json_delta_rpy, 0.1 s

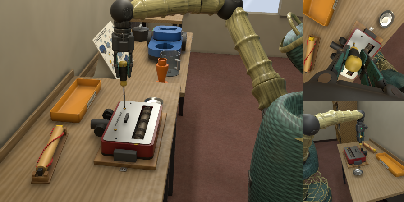R 681 -283 202, 0 0 -100, -97 -24 0, 31. Camera 432 1051 744, 9 -89 -44, -99 -11 2

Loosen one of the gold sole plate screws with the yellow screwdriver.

{"arm": {"position": {"x": -0.5, "y": 0.4, "z": 0.0}, "rotation": {"roll": 0.0, "pitch": -0.1, "yaw": 10.9}, "grip": 0.19}}
